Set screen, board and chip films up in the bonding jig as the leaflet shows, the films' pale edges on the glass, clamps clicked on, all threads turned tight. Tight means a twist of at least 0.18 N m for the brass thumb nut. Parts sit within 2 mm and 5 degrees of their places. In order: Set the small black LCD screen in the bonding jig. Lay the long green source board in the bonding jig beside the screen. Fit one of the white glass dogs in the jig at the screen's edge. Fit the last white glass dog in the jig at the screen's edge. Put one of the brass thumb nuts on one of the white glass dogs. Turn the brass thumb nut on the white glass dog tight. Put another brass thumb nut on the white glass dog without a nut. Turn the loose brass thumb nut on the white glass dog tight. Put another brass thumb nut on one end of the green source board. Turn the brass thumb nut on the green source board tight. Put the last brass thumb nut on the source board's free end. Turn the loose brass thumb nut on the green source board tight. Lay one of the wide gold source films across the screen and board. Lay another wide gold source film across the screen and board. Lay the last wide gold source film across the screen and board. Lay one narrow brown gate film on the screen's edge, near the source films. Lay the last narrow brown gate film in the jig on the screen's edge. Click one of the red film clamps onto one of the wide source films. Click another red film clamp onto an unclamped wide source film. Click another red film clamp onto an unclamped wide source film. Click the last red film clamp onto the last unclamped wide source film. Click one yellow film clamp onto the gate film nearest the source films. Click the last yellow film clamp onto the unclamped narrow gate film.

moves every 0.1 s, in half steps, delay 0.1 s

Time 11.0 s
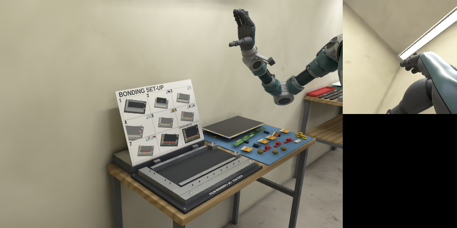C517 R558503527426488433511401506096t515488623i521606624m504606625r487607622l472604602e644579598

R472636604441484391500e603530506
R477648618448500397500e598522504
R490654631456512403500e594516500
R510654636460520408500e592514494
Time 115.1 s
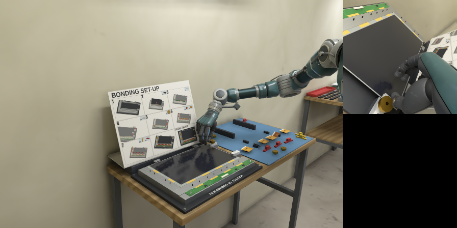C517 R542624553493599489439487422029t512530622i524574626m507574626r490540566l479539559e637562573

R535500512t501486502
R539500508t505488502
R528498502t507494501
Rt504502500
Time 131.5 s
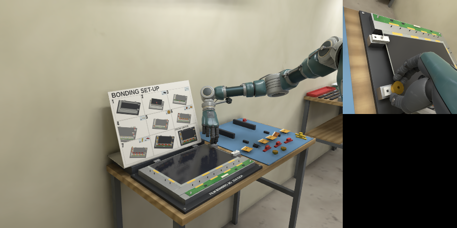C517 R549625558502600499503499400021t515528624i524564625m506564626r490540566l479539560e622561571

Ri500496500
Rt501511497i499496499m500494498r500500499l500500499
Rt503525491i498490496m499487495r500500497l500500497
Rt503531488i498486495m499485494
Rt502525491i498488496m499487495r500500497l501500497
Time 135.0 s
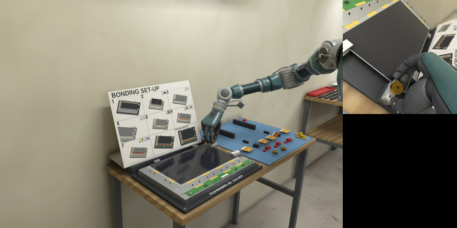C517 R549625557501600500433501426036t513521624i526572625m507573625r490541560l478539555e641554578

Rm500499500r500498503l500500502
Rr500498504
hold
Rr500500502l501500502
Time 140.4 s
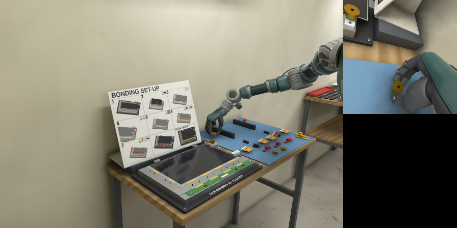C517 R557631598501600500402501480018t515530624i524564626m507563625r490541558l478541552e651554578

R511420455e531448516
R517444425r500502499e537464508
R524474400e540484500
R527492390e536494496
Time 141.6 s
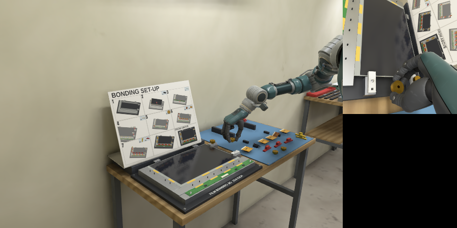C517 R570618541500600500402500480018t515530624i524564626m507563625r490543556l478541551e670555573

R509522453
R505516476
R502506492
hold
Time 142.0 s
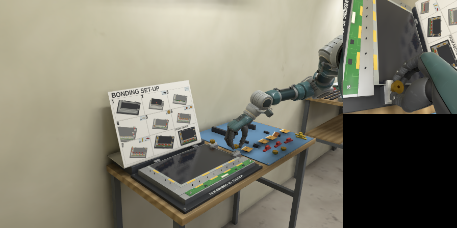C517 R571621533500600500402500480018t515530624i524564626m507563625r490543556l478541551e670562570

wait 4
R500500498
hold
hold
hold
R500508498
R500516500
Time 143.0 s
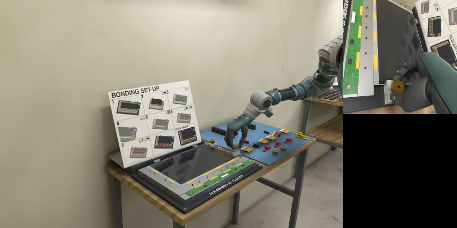C517 R571621533500600500402500479018t515530624i524564626m507563625r490543556l478541551e670562570

R500518500
R502516498
R502510498
hold
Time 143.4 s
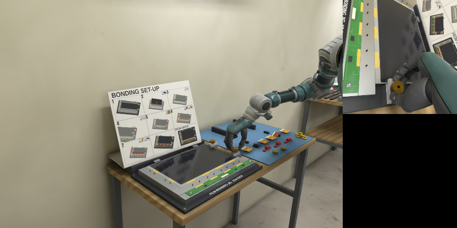C517 R571625533500600500402500480018t515530624i524564626m507563625r490543556l478541551e670563569

hold
Rt500506498i499496499m500497499
Rt500499500i500499500m500499500
Ri500501500m500501500
Rt500499500i500502500m500502500
Rt500498500i500503500m500503500
Rt500497500i500503500m500503500
Rt500492500i500507500m500508500r500498504l500499502
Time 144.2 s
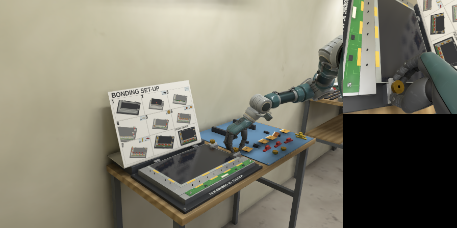C517 R571625533500600500402500480023t515528624i524566626m507566625r490543556l478541551e670564569

Ri500507500l501498505
Rr500498507l500499504
hold
Rr500500503l500500502
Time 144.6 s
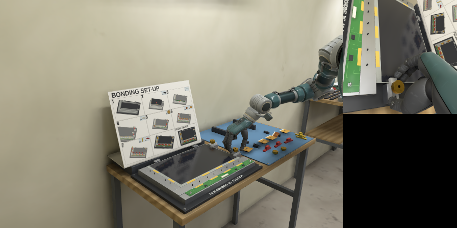C517 R571625533500600500402500480038t515521625i524573626m507573625r490541561l478540555e670564569

R500500498r500500502
R500498496498500504500r500500502
R498494496497500512500r500500502l500500502
R498492494497500516500
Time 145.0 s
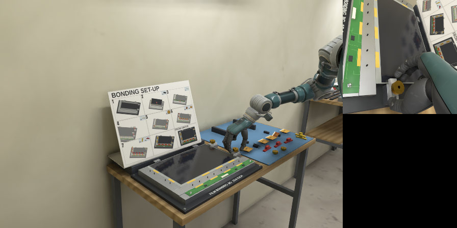C517 R571625533498600499402498479039t515520624i524574626m507574625r490541565l478540557e670564568

R498492494497500518500
R498492494497498514500l501500501
hold
Rl501499501
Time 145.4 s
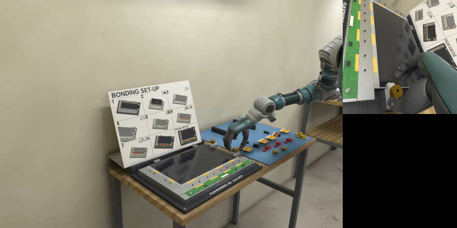C517 R570623532487599497403487479039t515520624i524574626m507574625r490541566l478540559e675565566

hold
R500500498
R496500492
R487500481
R478500475
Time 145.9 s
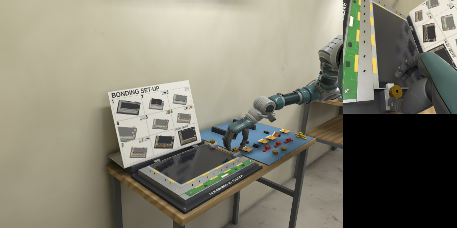C517 R569624532487599497403487479039t515520624i524574626m507574625r490541566l479539560e675565566

R477500477
R477500487
R476500495t499506499
R474500506t498507499
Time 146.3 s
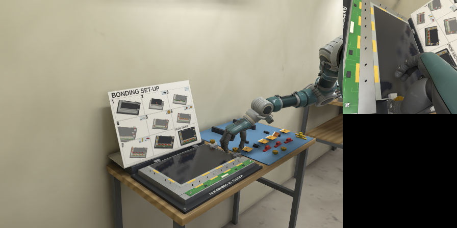C517 R565624528488599497403487479044t517515625i524574626m507574625r490541566l479539560e671569564

R479500515t497507499
R485500523t495506499
R496500528t492503500
R506500528t491499500
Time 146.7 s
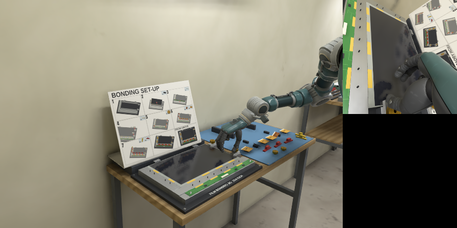C517 R561624529487599496403487479034t520524624i524574626m507574625r490541566l479539560e667569565

R517502521500500500500t492495501
R525502512t494492501
R530502502t497489501
R529502490t500488502
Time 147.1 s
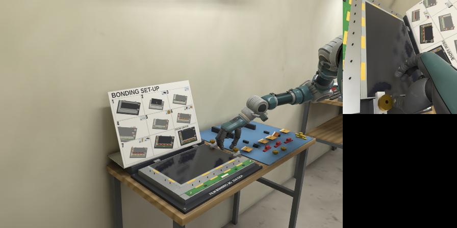C517 R563623534487599497403487479030t511529623i524574626m507574625r490541566l479539560e669565567

R525502482t503488502
R516502475t507491501
R506500472t509496501
R494500472t508500500
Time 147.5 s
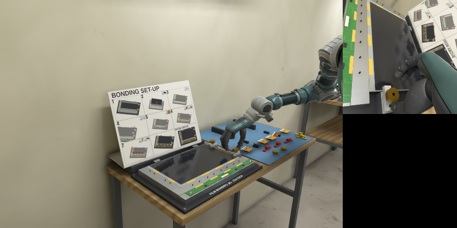C517 R567624532487599497403487479044t509514625i524574626m507574625r490541566l479539560e673566566

R485500479t505503500
R479500487t503504500
R478500497t501505500
R480500505t499505500
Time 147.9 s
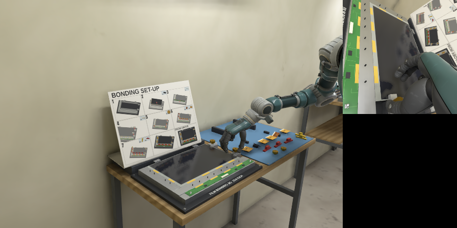C517 R565624528487599496403487479044t518515625i524574626m507574625r490541566l479539560e671570564

R483500513t497505499
R487500521t495506499
R494500526t492505499
R506500528t490501500
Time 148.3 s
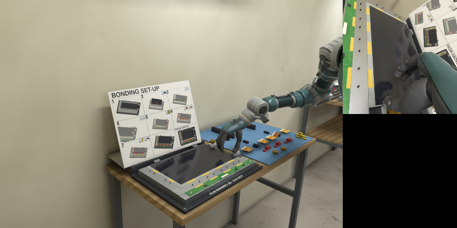C517 R561624529487599496403487480038t523521624i524574626m507574625r490541566l479539560e667570565

R517502523t489496500
R527504514t491492501
R530504502t495489501
R529502490t499487502
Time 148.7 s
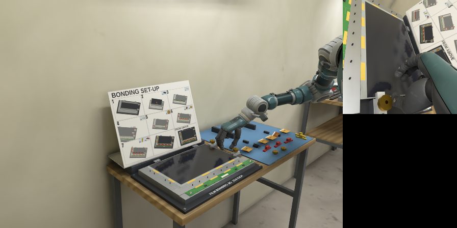C517 R563623534487599496403487479029t512530622i524574626m507574625r490541566l479539560e669566567

R525502480t502487502
R516502475t505490502
R506500472t508495501
R494498474t507500500
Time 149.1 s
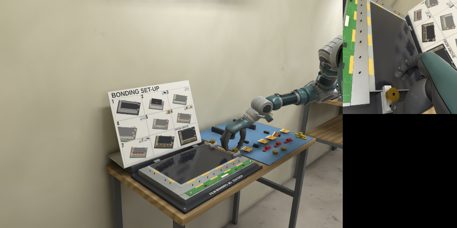C517 R567624532487599497403487479045t509514624i524574626m507574625r490541566l479539560e673566566

R487500479t506503500
R481500485t503505500
R478500495t502506500
R478500505t500506499
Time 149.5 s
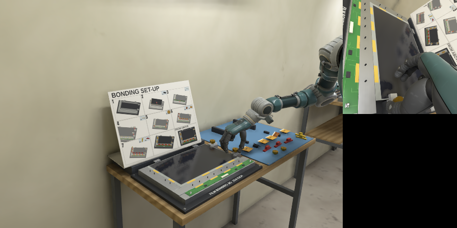C517 R565624528487599496403487479045t517514625i524574626m507574625r490541566l479539560e671570564

R481500515t498506499
R487500521t495506499
R496500526t492505500
R506502528t490501500
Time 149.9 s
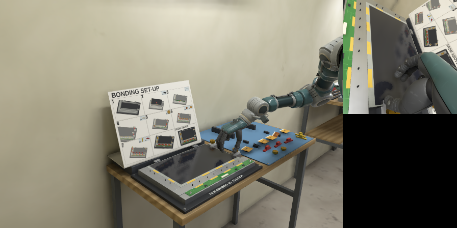C517 R561624529487599496403487480037t523521624i524574626m507574625r490541566l479539560e667570565

R517502523t489497500
R525504512t490492501
R530504502t494488501
R534502492t497486502
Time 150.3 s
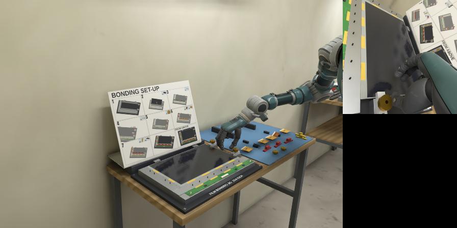C517 R563624534487599496403487480028t512531622i524574626m507574625r490541566l479539560e669566567

R539502484t501486502
R533502484t505490502
Rt506497501
R504500496t505503500
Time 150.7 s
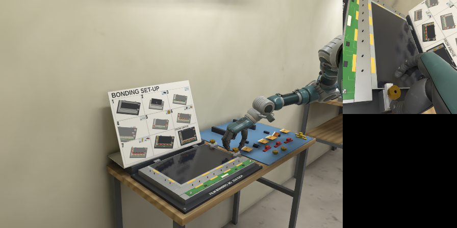C517 R569624533487599497403487479043t510516625i524574626m507574625r490541566l479539560e676565565

Rt503505500
hold
hold
hold
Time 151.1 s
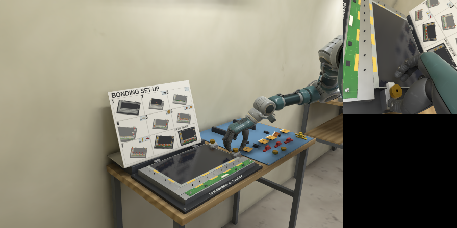C517 R570624532487599497403487479040t515519625i524574626m507574625r490541566l479539560e676565565

hold
hold
R491500485
R480500475
R476498473
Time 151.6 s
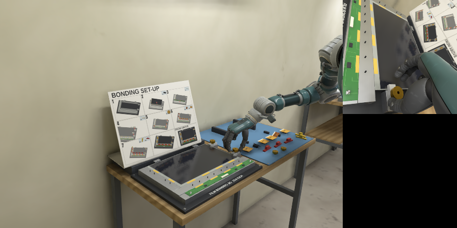C517 R569624530487599496403487479040t515519625i524574626m507574625r490541566l479539560e675566565

R477498481t501503499
R475498490t501506499
R474500502t499506499
R479500511t498504500
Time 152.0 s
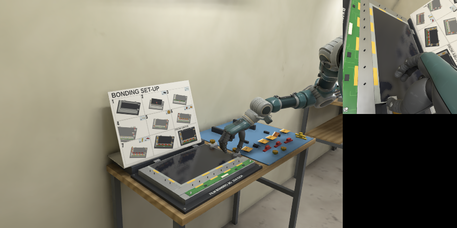C517 R564624527487599496403487479040t517519624i524574626m507574625r490541566l479539560e670571563

R485500519
R492500525t495503500
R502500526t493500500
R511502523t492496500
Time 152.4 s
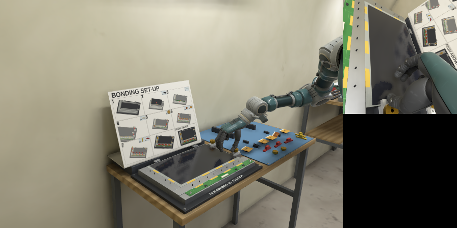C517 R561624531487599496403487480032t520527624i524574626m507574625r490541566l479539560e667570565

R521504517t492492500
R529504508t494489501
R532502498t497486501
R529502486t501485502
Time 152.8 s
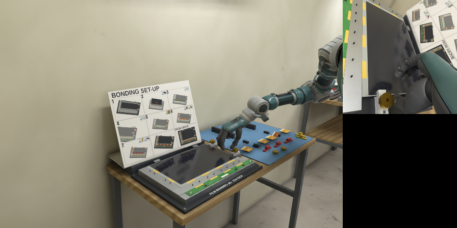C517 R564624534487599497403487479030t509528623i524574626m507574625r490541566l479539560e670566567

R523502477t505486502
R512502471t508492501
R502500472t509498501
R491500477t506501500
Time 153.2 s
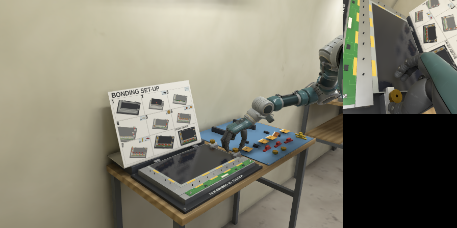C517 R567624530487599497403487479047t513512625i524574626m507574625r490541566l479539560e674567565

R483500483t503505500
R479500491t500506500
R478500501t498507500
R481500509t497506500
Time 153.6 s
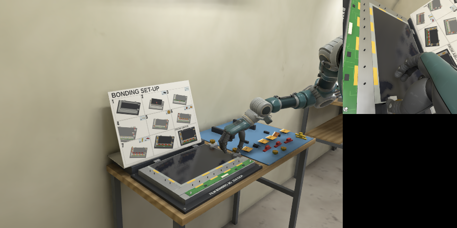C517 R564624527487599496403487479043t518516625i524574626m507574625r490541566l479539560e671571563

R483500519t496506499
R490500525t494505499
R500500528t491502499
R512502525t490498500
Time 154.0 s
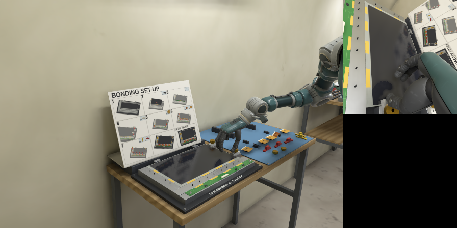C517 R561624531487599496403487480032t520526624i524574626m507574625r490541566l479539560e667570565

R521502519t491493501
R529502508t494490501
R532502496t497488502
R527502484t501487502
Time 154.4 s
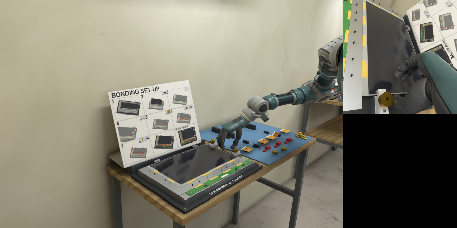C517 R564624534487599497403487479032t509527623i524574626m507574625r490541566l479539560e670566567

R521502477t505488502
R512502471t508493501
R502500472t509498501
R491500477t506502500
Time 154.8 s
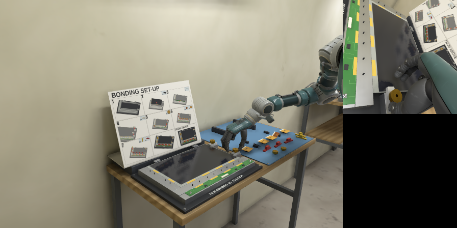C517 R568624530487599497403487479046t512513625i524574626m507574625r490541566l479539560e674567565

R483500483t504504500
R477500491t501505499
R476498501t499506499
R481500509t498506499
